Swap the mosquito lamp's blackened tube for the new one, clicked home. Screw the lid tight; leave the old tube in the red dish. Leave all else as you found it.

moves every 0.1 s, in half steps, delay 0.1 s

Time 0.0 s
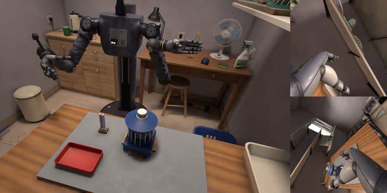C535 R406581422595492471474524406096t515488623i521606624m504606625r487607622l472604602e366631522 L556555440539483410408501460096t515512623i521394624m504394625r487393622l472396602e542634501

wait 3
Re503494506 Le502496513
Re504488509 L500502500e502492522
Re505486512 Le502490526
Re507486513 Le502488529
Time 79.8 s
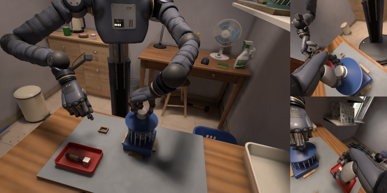C535 R454601362539592502529490405017t515524624i515570625m507543574r490541566l478539559e359562425 L502603369500600500593500463037t514482624i524430625m507430625r490458556l478458551e551550428

L501500498500400500500t501503500r500501506l500501503
L500498500499400502500t500501500l501502504
L500498500499406502500t500499500r500500503l501501504
L498498499499410502500r500500502l501501504
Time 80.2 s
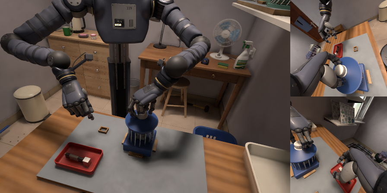C535 R455601362538592502529490405017t515524624i515570625m507543574r490541566l478539559e359562425 L503603369501600500594499533048t515485624i524422626m507423625r490459562l478460555e568555438

L498500499499414502500r500500502l500500503e524514527
L500500500500414500500r500500502
L501498498500410500500r500500502
L501500498500406500500r500500502
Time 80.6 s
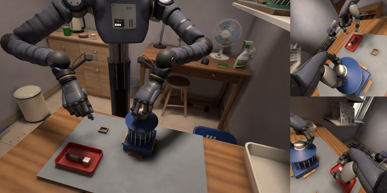C535 R455601362539592502529490405017t515524624i515570625m507543574r490541566l478539559e359562425 L503602368501600500554499584047t515485624i524422626m507423625r490459564l478461559e574558444

L501500498500400500500
L501500498500394500500
L501500498500404500500
L503500499501422498500
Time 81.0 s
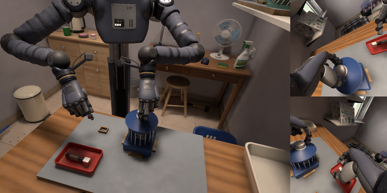C535 R455601362538592502529490405017t515524624i515570625m507543574r490541566l478539559e359562425 L503602368499600500482500598047t515485624i524422626m507423625r490459566l478461559e565565442

L502500501501450498500
L502500501501480498500
hold
L502502501501500498500
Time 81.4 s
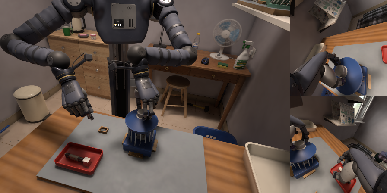C535 R455601362539592502529490405017t515524624i515570625m507543574r490541566l478539559e359562425 L503602368500600500454500589047t515485624i524422626m507423625r490459566l478461559e556568439

Lt500498500i500502500m499501500
Lt500495500i500505500m499505500
Lt500495500i500505500
Lt500495500i500506500m500505500
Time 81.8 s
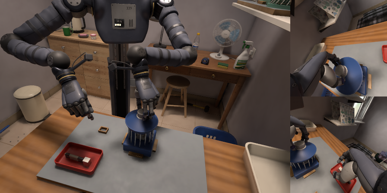C535 R455601362539592502529490405017t515524624i515570625m507543574r490541566l478539559e359562425 L503603368500600500454500589042t515482624i524425626m506425625r490459566l478461559e556568439

Lt500496500i500506500m500505500
Lt500501500i500506500m500505500
Li500506500m500505500
Li499501500m500505500
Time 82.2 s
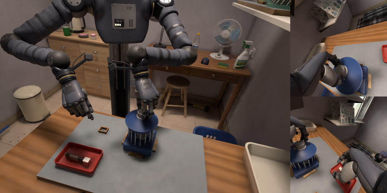C535 R455601362539592502529490405017t515524624i515570625m507543574r490541566l478539559e359562425 L503603368500600500454500589034t515480625i524431626m506431625r490459566l478461559e556568439

Lt500497500i499502500m500501500
Lt501487498i499506498m500504498r500500498l501500499
Lt501479496i499510497m500507497r500500497l501500497
Lt501481496i499510497m500508497
Li499511497m500509497r500500497
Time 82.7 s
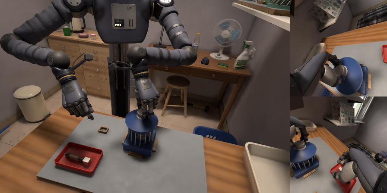C535 R455601362539592502529490405017t515524624i515570625m507543574r490541566l478539559e359562425 L503603368500600500454500589031t515478624i524433625m506433625r490460564l479461557e556568439

L500498500500516500500r500500497l501499498e517490502
L500498500500538500500t501482496l501499498
L500500500500562500500r500500497l500499498
L497500501500582500500
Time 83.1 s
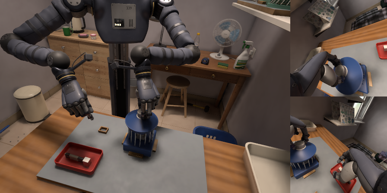C535 R455601362539592502529490405017t515524624i515570625m507543574r490541566l478539559e359562425 L503603368501600500472500596030t515478625i525433625m506433625r490460561l479460555e559566440

L497500501500592500500t502481495i498511497r500499497l500500498
L499500502499594502500t502478494i498512496m500510496l500499498e553466516
L498500504499592502500t503476493i498514496m499512496r500499498
L498500504502590501500t503474493i498515496r500499498l500499498
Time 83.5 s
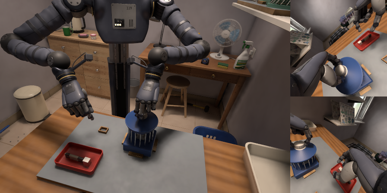C535 R455601362539592502529490405017t515524624i515570625m507543574r490541566l478539559e359562425 L503603368501600500539500592030t515478624i524433625m506433625r490459558l478459552e571561444

L498500504502588501500m499513495e508466486
L498500504500588500500r500499499
L498500504500584500500r499499499
L500500504502576501500
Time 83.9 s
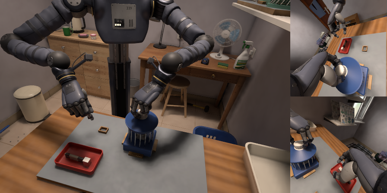C535 R455601362539592502529490405017t515524624i515570625m507543574r490541566l478539559e359562425 L503603368501600499588499548029t516478624i525433626m505434625r490458556l478458551e573554441

L500500504502568501500
L500500504500556500500t498474492m501511496
L500500504500542500500
L501500503500532500500
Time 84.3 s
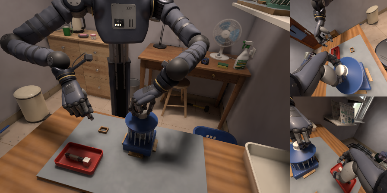C535 R455601362539592502529490405017t515524624i515570625m507543574r490541566l478539559e359562425 L502603368500600500600500504029t520478625i524432626m506435625r489457556l478458551e565553436

L503500504500524500500t493475492m500509496
hold
Lt490475492i498517495
hold
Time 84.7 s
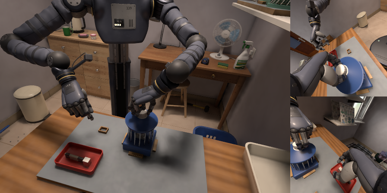C535 R455601362539592502529490405017t515524624i515570625m507543574r490541566l478539559e359562425 L502603368499600499600501491029t522477624i524432626m505436625r489457556l478458551e562553433

Lt489475492
L500502504501500498500t493486497i499510498m501505498
L502502505501496498500t499499500i500501500m500501500
L501500507501494498500t501501500i500498500m500498500
L501502507500494500500t501502500i500497500m500497500
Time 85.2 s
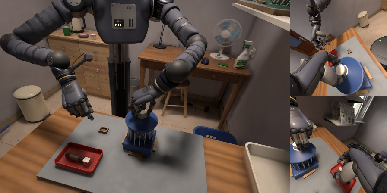C535 R455601362539592502529490405017t515524624i515570625m507543574r490541566l478539559e359562425 L502603369500600500600500494031t522479625i525431626m505435625r489457556l478458551e562553433

L502490505500490500500t501503500i500496500m500496500
L502464501499482497500t499506500i500492500m500492500r500501502l500501501
L511446501497474501500t496513500i499486499m501482499r500501504l500501504e541476516
L528448515493466505500t494512500i499486499m501481500l500501503
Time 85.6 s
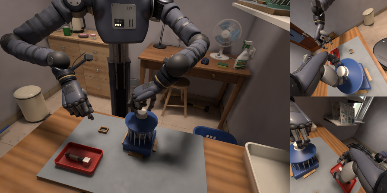C535 R455601362539592502529490405017t515524624i515570625m507543574r490541566l478539559e359562425 L502597369500600499600500505042t522483625i524425626m505427625r490458557l478459551e565552435

L549460532485462510500t495508500m501489500r500501506l501501505
L567476548479464518500t496503500
L578486557474464522500i500499500r500500504l500500503
L582490559473464524500r500500502l500500502
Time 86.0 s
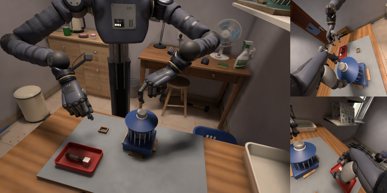C535 R455601362539592502529490405017t515524624i515570625m507543574r490541566l478539559e359562425 L514590377492599486594512531066t516493625i524413625m506413625r490459563l478460557e583551449

L571490553478468522500r500500502
L553492541489476517500l501500501
L532496525498484508500l501500501
L513500509501492503500r500500501
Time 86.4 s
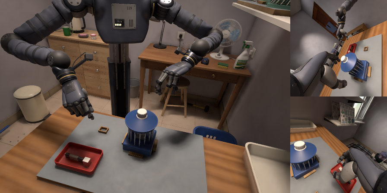C535 R455601362539592501529489405017t515524624i515570625m507543574r490541566l478539559e359562425 L528588387483594470582530548066t515493625i524413625m506413625r490459565l478460558e597553476

Ll500501501
hold
hold
hold
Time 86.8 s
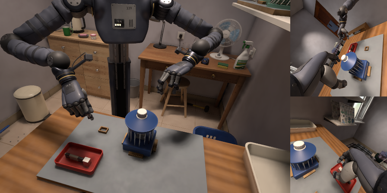C535 R455601362539592502529490405017t515524624i515570625m507543574r490541566l478539559e359562425 L528588387484594470581530550066t515493625i524413625m506413625r490459566l478461560e599553479

Ll501500500
hold
hold
hold
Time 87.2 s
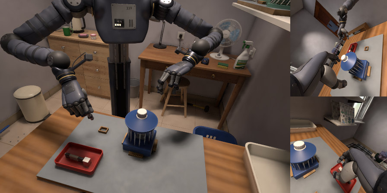C535 R455601362539592502529490405017t515524624i515570625m507543574r490541566l478539559e359562425 L528588387484594470581530550066t515493625i524413625m506413625r490459566l479461560e599553479

hold
hold
hold
hold
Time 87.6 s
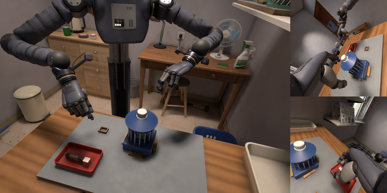C535 R455601362539592502529490405017t515524624i515570625m507543574r490541566l478539559e359562425 L528588387484594470581530550066t515493625i524413625m506413625r490459566l479461560e599553479

done
